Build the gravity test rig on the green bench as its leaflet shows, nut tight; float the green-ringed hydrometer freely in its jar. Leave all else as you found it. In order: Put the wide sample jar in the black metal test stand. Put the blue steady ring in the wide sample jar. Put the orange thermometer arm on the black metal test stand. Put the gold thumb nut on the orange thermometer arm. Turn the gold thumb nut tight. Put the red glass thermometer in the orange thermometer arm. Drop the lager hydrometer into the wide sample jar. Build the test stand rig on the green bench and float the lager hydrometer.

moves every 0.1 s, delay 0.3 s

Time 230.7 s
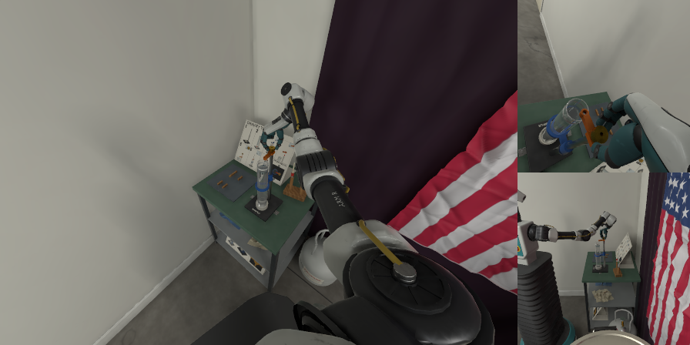C542 R515608411500600500400500506023t514527624i524565625m507565626r490541566l479539559e540581336 E467542

R500498498500541500500t504528489i498486495r500500497l501501497
R499498498500547500500t503527490r500500497
R499498498500550500500t503525491i498486496l500500498
R499498498500551501500t503523491i498488496m499486494r500500497l500500498
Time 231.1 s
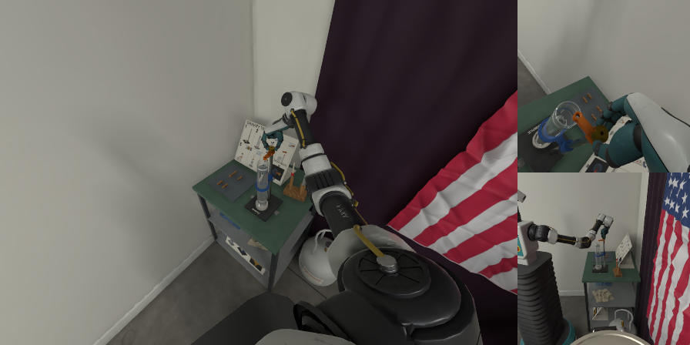C542 R516609411501600500413501548019t515530624i524565625m506564625r490541562l479540556e548593330 E467542

R499498498500552500500t502522493i498489497m499487495l500500498
R499498498500552500500t502520493i498490497m499488495r500501497l500501498
R499498499500551499500t502519494m500489496l500501498
R500498499500552499500t502518494i498491497r500501498
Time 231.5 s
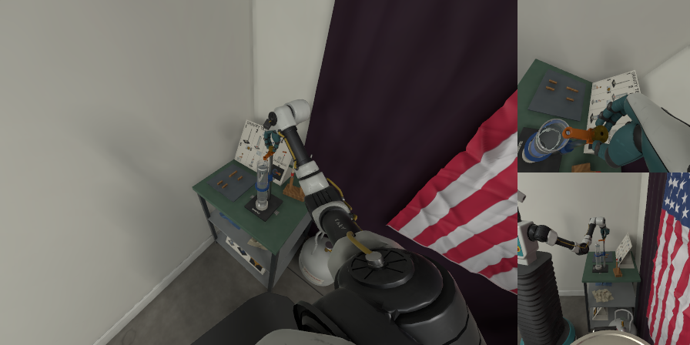C542 R515608411500600500475500597019t515530624i524564625m506564625r490541559l479540553e543603324 E467542

R500498499499552499500m500490496r500501498l500501499
R500498499499552499500
R500498498500551499500r500501499
R500498498500550499500
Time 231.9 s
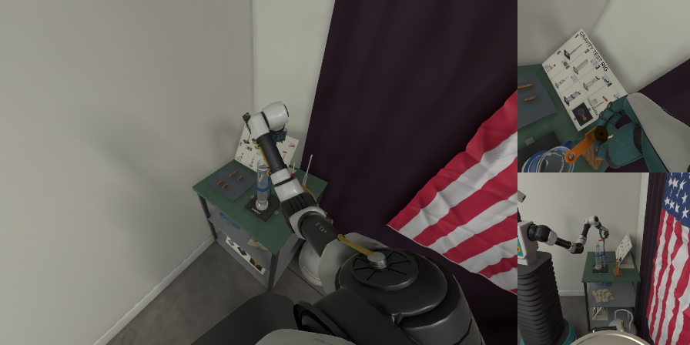C542 R516609411499600500538500592020t515529624i524564625m507564625r490542557l478541551e525604324 E467542

R500498498499550499500t502521494m499490496
R500498498500542499500
R500498498500533500500
R500498498500528500500
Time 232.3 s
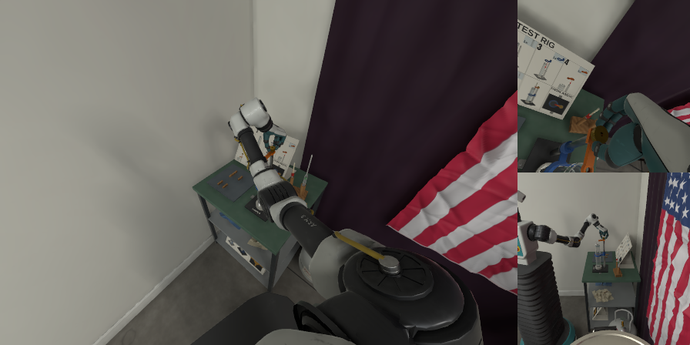C542 R516609411500600500590500544020t515529624i524564625m506563625r490543556l478542551e511592328 E467542

R500498498500526500500
R500498498500517500500
hold
hold
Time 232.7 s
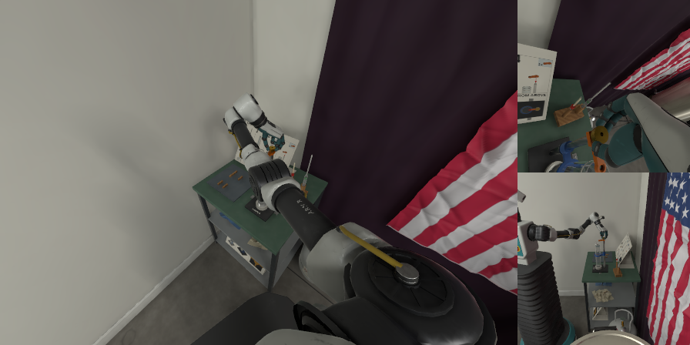C542 R516609411500600500600500499020t515529624i524564625m506563625r490543556l478542551e506576332 E467542

hold
R501498498500489500500t501511497i499495499m500494498
R501498498500479500500t500501500i500499500m500499500
R501498498501474500500t500498500i500502500m500502500
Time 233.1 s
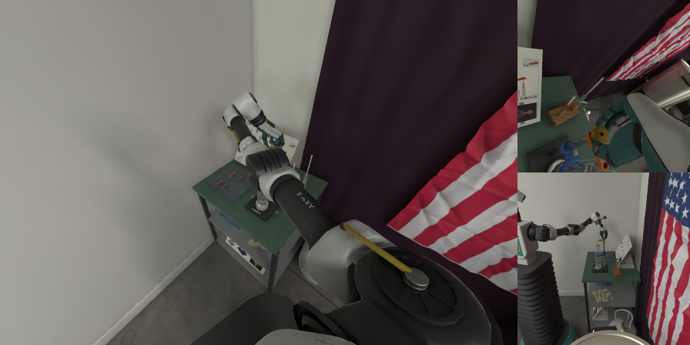C542 R516609411500600499600500497020t515529624i524564625m506563625r490543556l478542551e506572333 E467542

R500498498501471500500t499496500i500504500m500504500
R500499498500463500500i500505500m500505500
R499499498500455500500i500502500
R499498498500451500500t500499500
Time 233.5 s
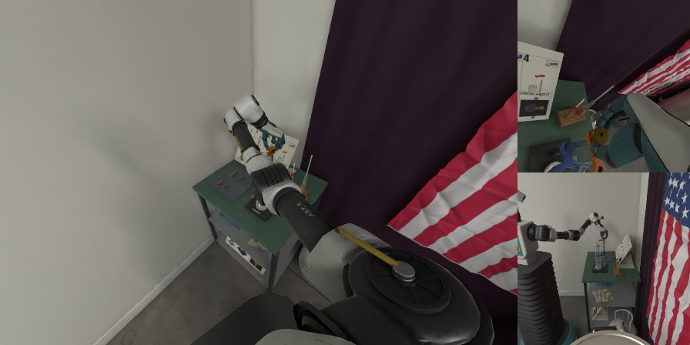C542 R516608411499600500595501530025t515526625i524566625m506565625r490543556l478542551e509588329 E467542

R500497498501450500500i500500501m500502500r500500503l500498504
R500498498501448500500i500501500r500499504l500499503
R500498498500448500500r500498507l501498506
R499498498500448500500i500501500r500499504
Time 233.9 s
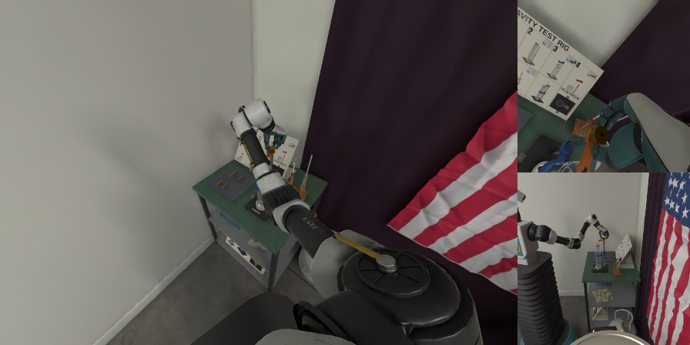C542 R516609411500600500556501583030t515524625i524568625m506569626r490543556l478541552e520602324 E467542

R499498498500448500500r499500504l500500503
R499498498500447501500r500500502l500500502
R500498499500448501500r500500502l500500502
R500497499500448501500r500500502
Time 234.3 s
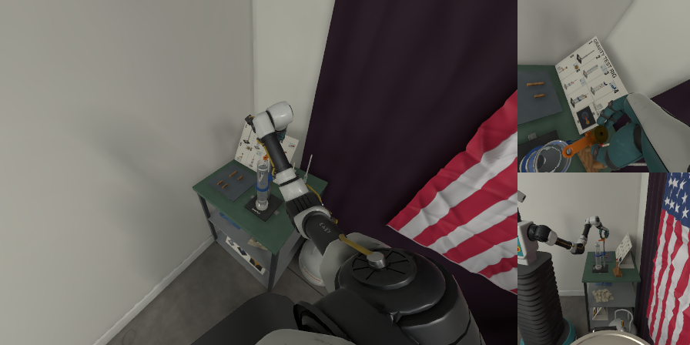C542 R515609411501600500486500599031t515524625i524570625m506570626r490541563l479539557e538605324 E467542

R500498499499448501500r500500502
R500497499499449501500r500499501
R500497499499452501500
R499497498500462501500
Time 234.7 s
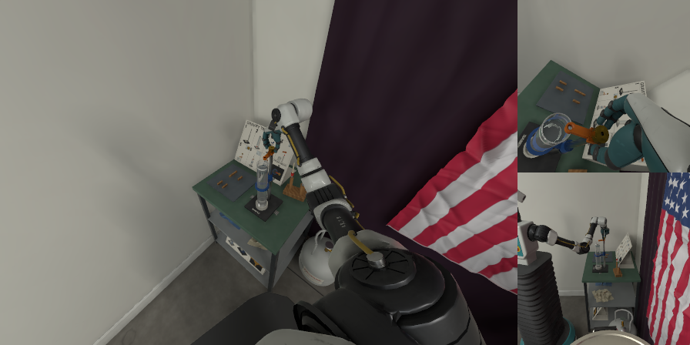C542 R515609411501600500417501556031t515524625i524570626m506570626r490541566l478539559e548597328 E467542

R499498497500473501500
R500498497500480500500
R500498498500482500500
R500498498500482500500
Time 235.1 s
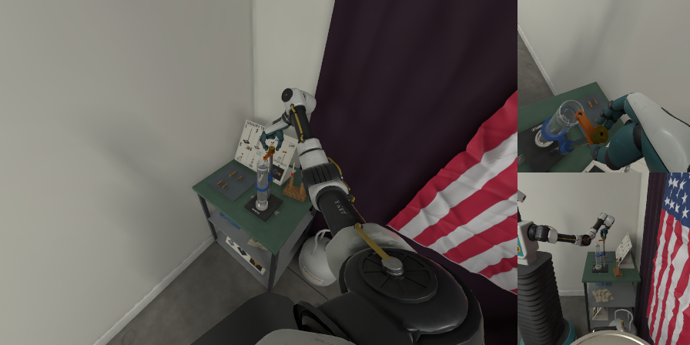C542 R516609411500600500400500510031t515524625i524570626m506570626r490540566l478539559e542584335 E467542

R500498497500485500500
R499497497501491500500
hold
hold
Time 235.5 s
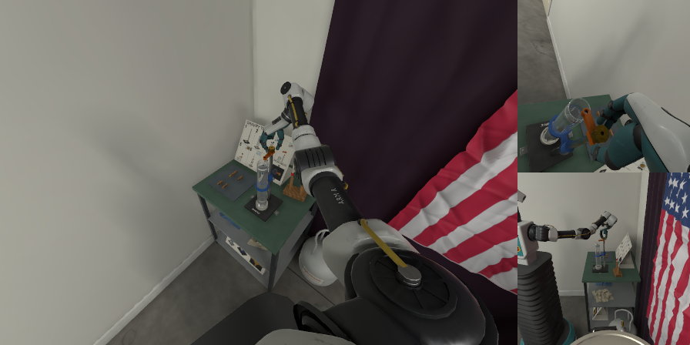C542 R515609411500600500401500488031t515524625i524570626m506570626r490540566l478539559e535570339 E467542

R500498496
hold
Rt500506500i500494500m500494500
R499498497500502500500
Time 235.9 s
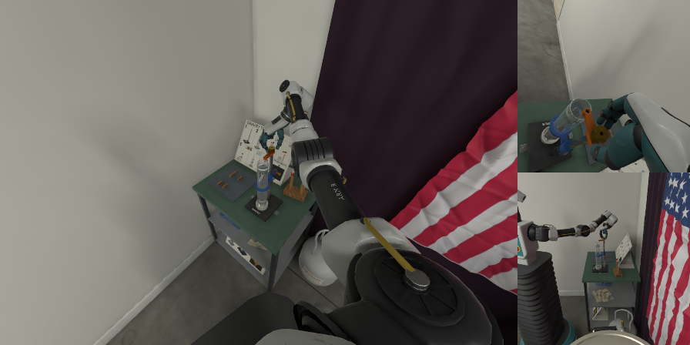C542 R516609411500600500401500486031t515524625i524570626m506570626r490540566l478539559e534569339 E467542

R500498497500506500500t500506500i500494500m500494500
R500498497500513500500t501505499i499497499m500498499
R500498497500518500500t502517494i498492497m500493496r500500498l501500498
R500498497500521500500t504527489i498487495m500489494r500500497
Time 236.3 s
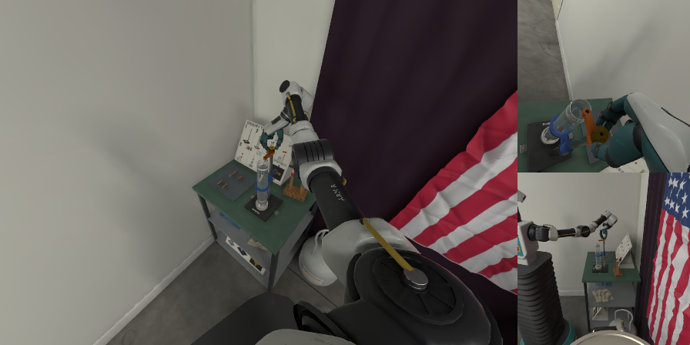C542 R516609411500600500400500491023t514528625i524565626m506565626r490540566l478539559e535572339 E467542

R500498497500521500500t503524491m500489495l501500497
R499497497500526500500t503522492i498488496m500490496r500500497
R499497498500536500500t503520494i498489497r500500497l501500498
R499497498500545500500t503518494i498490497m500491497l500500498
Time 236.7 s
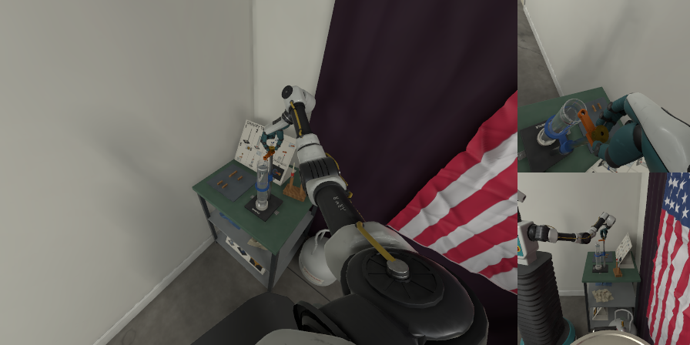C542 R515609411500600500401500516019t514530624i524564625m506564625r490540563l479539557e542585334 E467542

R499498498500550500500t504519494r500500497l500500498
R499498498500551500500t504521493i498489496m499490496l500500498
R499498498501551500500t504522492i498488496r500501497l500501498
R499498498500552500500t504523492i498487496m499489496l500501498
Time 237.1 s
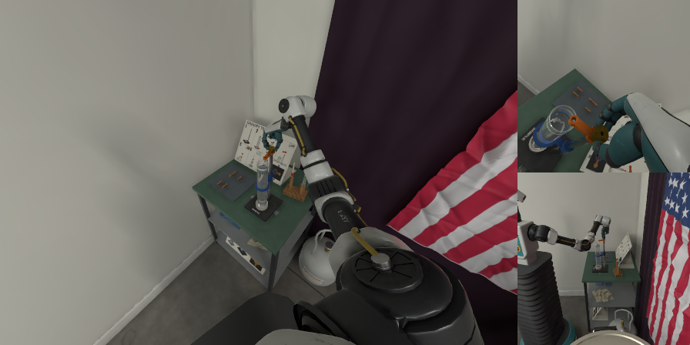C542 R515609411501600500427501568020t514530624i524565625m507564625r490540560l479539555e549597327 E467542

R499498498500552500500
R499498499500553499500r500501499l500501499
R499498499499552499500i497488496m500490496l500501499
R499498499499552499500
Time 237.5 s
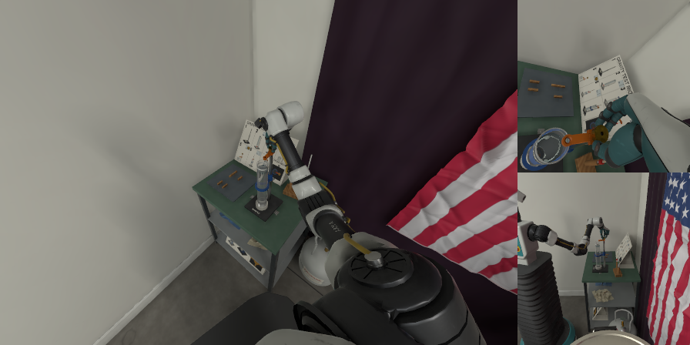C542 R515609411499600500491500600019t515530624i525564625m506564625r490541558l479540552e537605323 E467542

R500498499499552499500t503522493i498489497m500492497r499501499l500501499
R500498499499552499500t503521493
R500498499499551499500r499501499
R500498498500547499500t503520494i498491497m500493497r500501499
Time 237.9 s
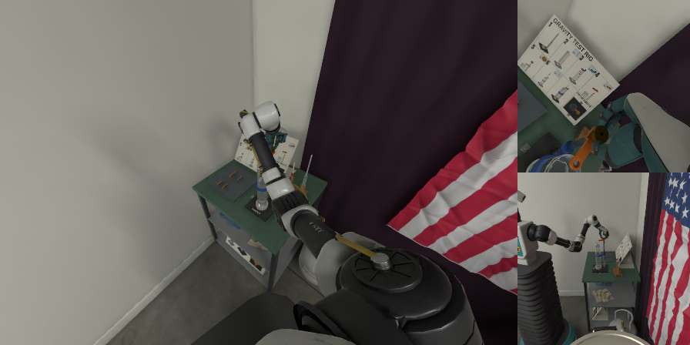C542 R516609411499600500567501574019t515529624i524564625m506563625r490542556l478542551e519602325 E467542

R500498498500538499500t503519494
R500498498499530499500t503518494
R500498498499527500500i498492498m500494498
R500497498499523500500t503519494
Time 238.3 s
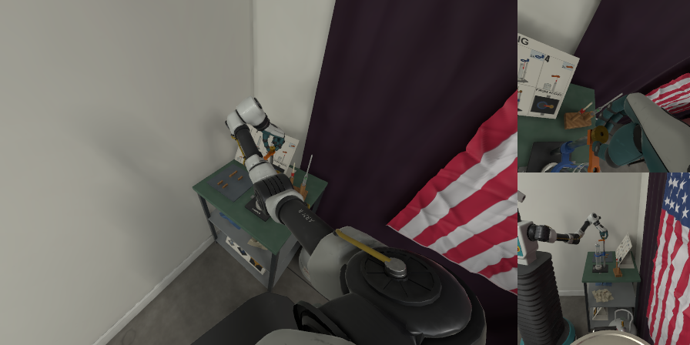C542 R516609411500600501597500523020t514529624i524564625m506563625r490543556l478542551e509587330 E467542

R500497498499513500500t504521493i498491497m500493497
hold
hold
R501498498500490500500t504517495i499492498m500494498
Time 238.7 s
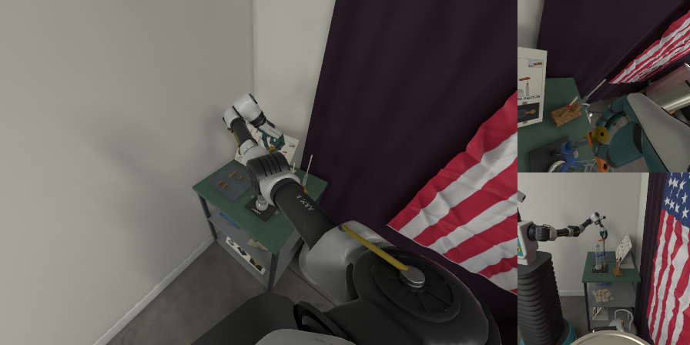C542 R516609411500600500600500497020t514529624i523564625m506564625r490543556l478542551e506573333 E467542

R501498497500479500500t501507498i500497499m500497499
R501497497499473500500t500499500i500501500m500501500
R501498498499471500500t499497500i500503500m500503500
R500498498499463500500t499496500i500504500m500505500
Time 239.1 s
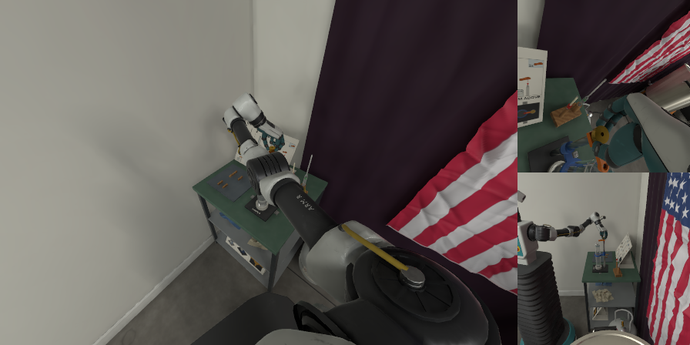C542 R516609411500600501600500510020t515529624i524564625m506564625r490543556l478542551e507581332 E467542

R500499498500455500500i500504500
R500498497500451500500
R500497498500449500500m500501500r500499502l500499501
R499497498500448500500m500501500r500498506l501498505
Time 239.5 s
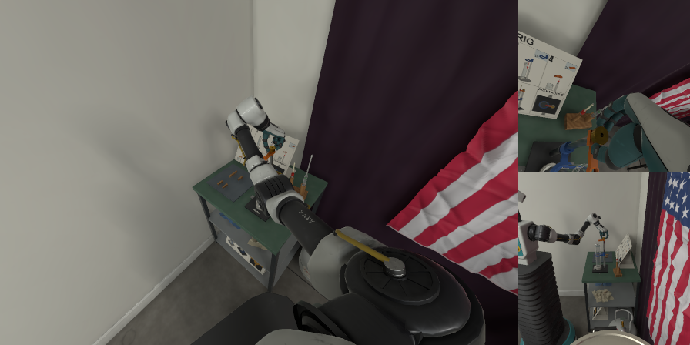C542 R516609411500600500576500564029t514524624i524569625m506568625r490543556l478542551e513596326 E467542

R499498498500448500500t501500500r500499505l500498504
R499498498500448501500m501501500r500499503l501498504
R499498499500449501500r500500502l500499504
R500498499500448501500r500500502l501499504
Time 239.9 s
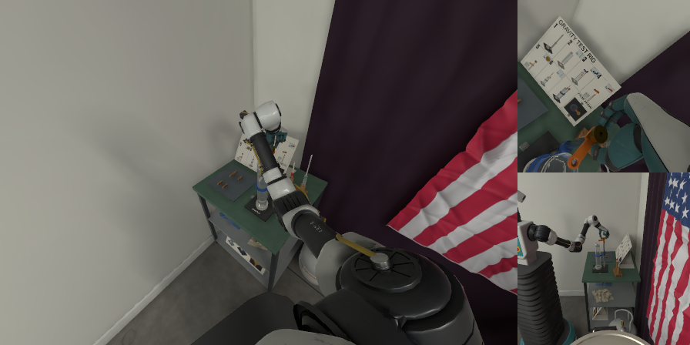C542 R516609411501600500513500599031t515524624i523569625m506569625r490541561l478540555e529605323 E467542

R500498498500448501500r500500502l500500503
R500497498500448501500r500500502
R499497499499448501500r500500502
R499497499499450501500r500500502
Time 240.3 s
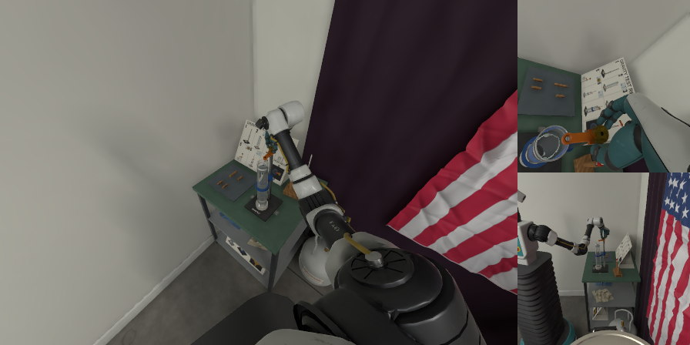C542 R515609411501600500443500582031t515524624i523569625m507570625r490541563l478539559e546602325 E467542

R499497499500452501500
R499498498500462501500r500499501
R499498498500472501500
R500498498500480500500
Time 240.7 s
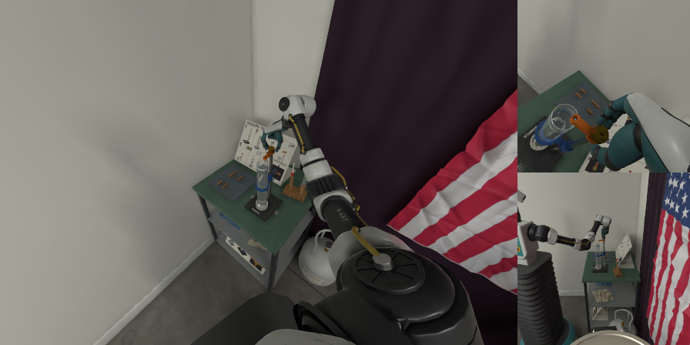C542 R515609411501600500406501534031t515524624i523569625m507570625r490541565l478539559e546590332 E467542

R501497498500482500500
R500497497500481500500
R500498497500484500500
hold
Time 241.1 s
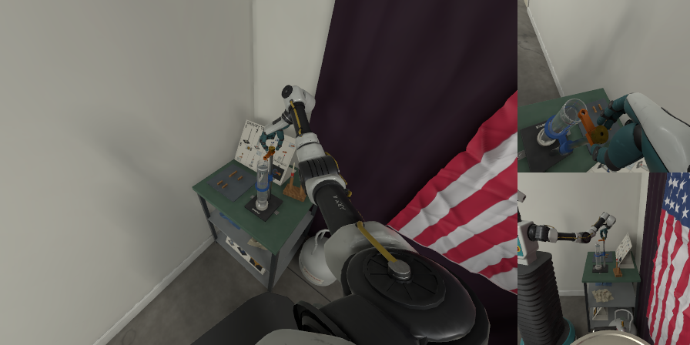C542 R516609411500600500400500497031t515524624i523569625m507570625r490540566l478539559e538578337 E467542

R499497496
hold
hold
hold
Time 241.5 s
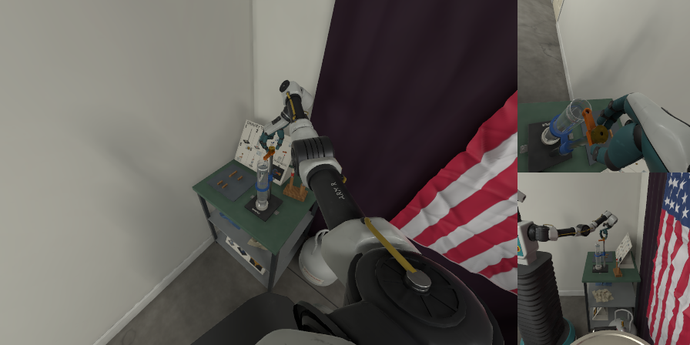C542 R515609411500600500401500486031t515524624i523569625m507570625r490540566l478539559e534568339 E467542

hold
Rt500504500i500496500m500496500
R500499497500503500500
R500499497501510500500t500504500i500496500m500496500
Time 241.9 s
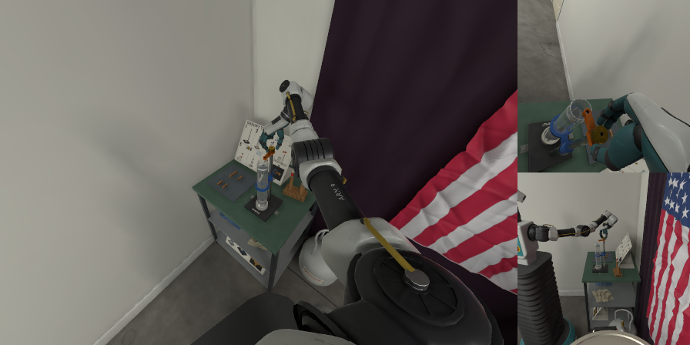C542 R515609411500600500401500486031t515524624i523569625m507570625r490540566l478539559e534569339 E467542

R501498497501517500500t500499500i500496500m500496500
R501498497500520500500t500506499i500497499m500498499l501500500
R500498497500521500500t502519495i499491498m499492497r500501498l501500498
R500498498500524500500t503530489i498486495m499487494r500500497
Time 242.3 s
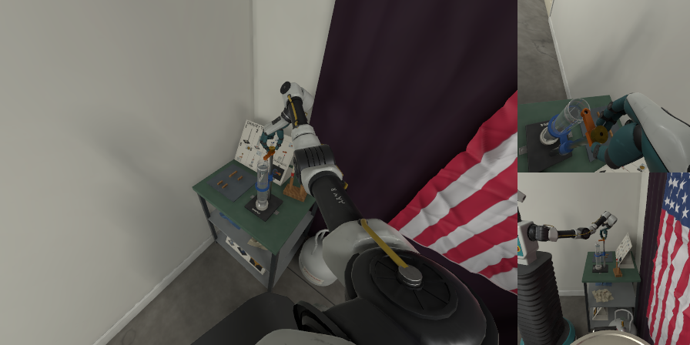C542 R516609411500600500400500499024t515527624i524566626m507566625r490540566l478539559e538578337 E467542

R500498498500532500500t504530487i497485494m499485493l501500497
R499498498500541500500t505530488i497483494m499484493r500500497
R499498498500548500500r500500497l501501497
R499498499500550500500t504528489m500485494
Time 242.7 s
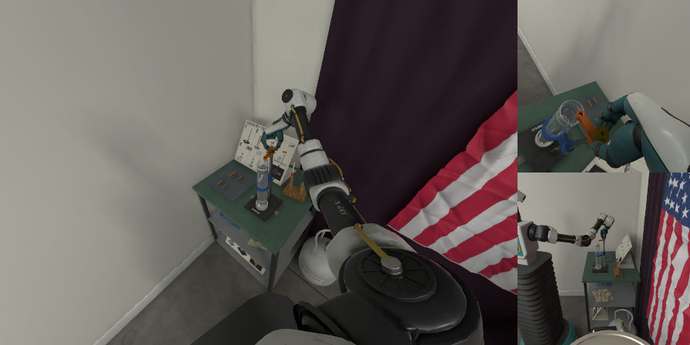C542 R516609411501600500406501534019t514530624i524564625m506565624r490540563l479539557e546590332 E467542

R499498499500552500500t504527490i498485495m501486495r500500497l500500498
R500498499500552500500t504525491i498486496m501488496l500500498
R500498499500551500500t503523492i498488496m500489496r500501497l500500498
R500498499500552499500t503520493i497489496m499490496l500501498
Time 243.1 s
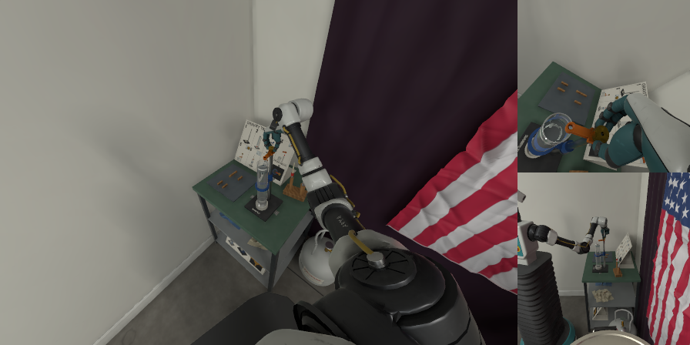C542 R515609411500600500458500591019t514530624i524564625m506564625r490540560l479540554e546602325 E467542

R500498499500552499500t503518495i498491497m499492497
R500498499500552499500t503516495r499501499l500501499
R500498498499552499500l500501499
R500498498499551499500i498492498m500493497r499501499
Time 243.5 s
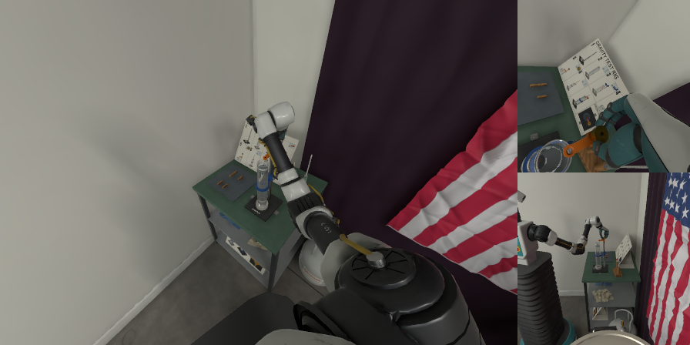C542 R516609411499600500529500596020t514529624i524563625m506564625r490541557l479541552e530605323 E467542

R500498498499550499500t503518494i498491497r500501499
R500498498500549499500
R500498498500542499500t503520494i498490497m500492497r500501499
R501498498500533499500t503522493m500491497
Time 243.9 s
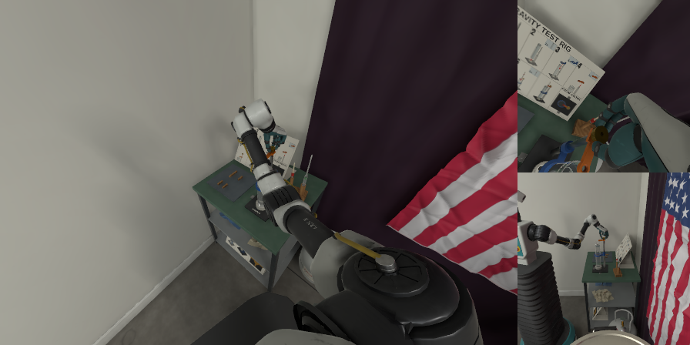C542 R516609411499600500581501559020t515529624i524563625m506564625r490542556l478541551e514596326 E467542

R501498498500528500500i498489497
R501498498500526500500
R501498498500517500500i498490497
R500498497t503521494
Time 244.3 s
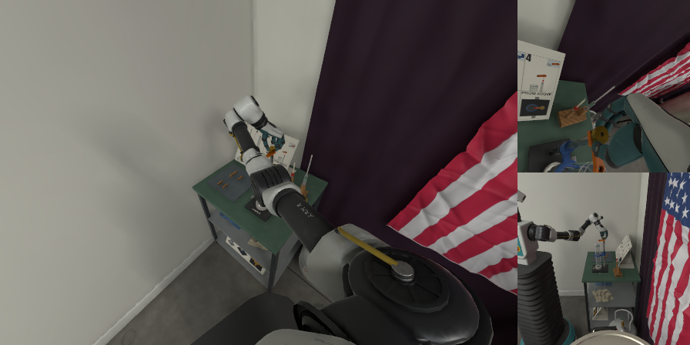C542 R516609411500600500599500512020t515529624i524563625m506564625r490543556l478541551e507581331 E467542

Rt503519494i498491497m500492497
Ri498492497
Rt503518495m500493497
R500498498500495500500t502510498i499496499m500496499
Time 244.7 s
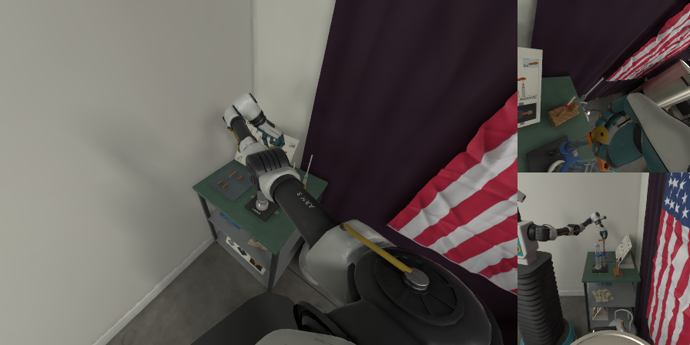C542 R516609411500600500600500497020t514529624i524563625m506564625r490543556l478541551e506573333 E467542

R500498498500486500500t500501500i500499500m500499500
R501498497501477500500t500498500i500502500m500502500
R501498498501474500500t499496500i500503500m500504500
R500499498500469500500t499496500i500504500m500505500
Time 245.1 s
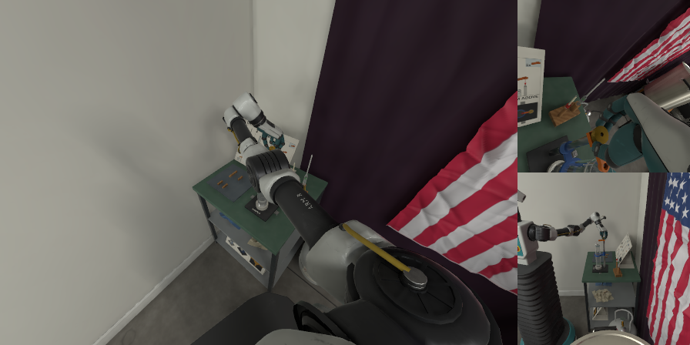C542 R516609411500600499600500510022t515527625i524564626m507564625r490543556l478541551e506577332 E467542

R499498498500460500500
R499499498500453500500t500499500i500503500r500499502l500499501
R500498498500449500500r500499504l500499503
R500498498500448500500r500498507l500499503
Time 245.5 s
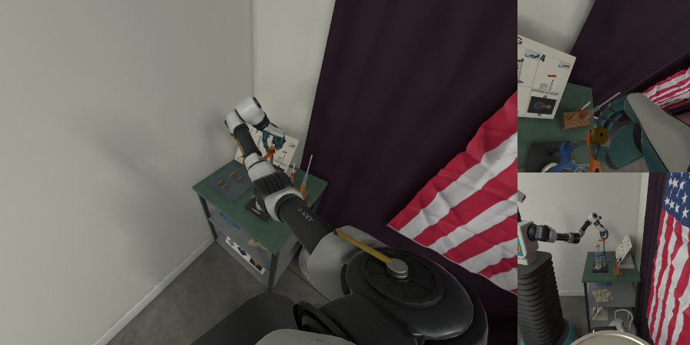C542 R516609411500600500588500548030t514523625i524568625m507569625r490543556l478541551e512594327 E467542

R500497498500448500500t501501500l501499506
R500498499500448500500r500500503l500500504
R499498499500448501500r500500502l500500503
R499498499500448501500r500500502l500500502
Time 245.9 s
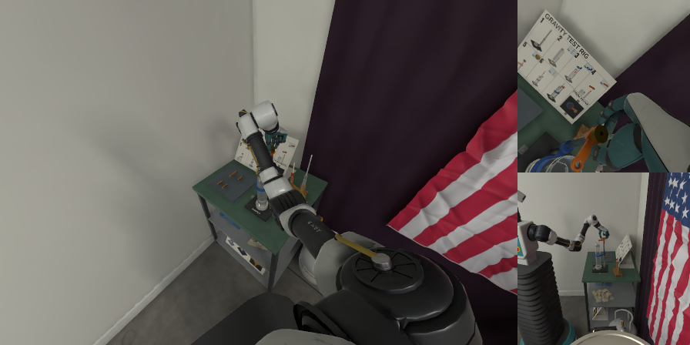C542 R516609411501600500524500597031t515523625i524570625m507569625r490540563l478540556e526605323 E467542

R499497498500448501500r500500502
R500497498500449501500r500500502
R500497498499448501500
R500497499499449502500l501499501
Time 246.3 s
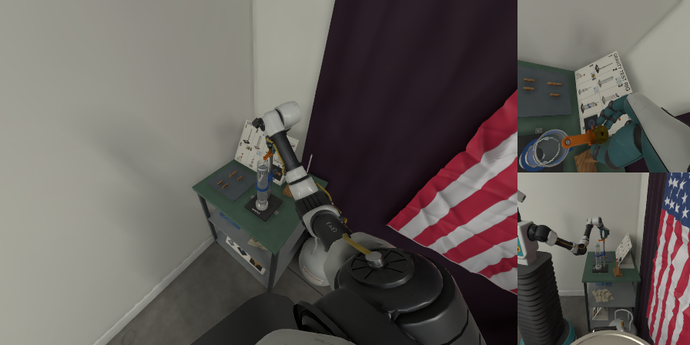C542 R515609410502600500453501588031t515524625i524570625m507569625r490541565l478540559e544603324 E467542

R500498499499450502500
R500498499500455501500
R499497499500466501500
R499497498500476501500
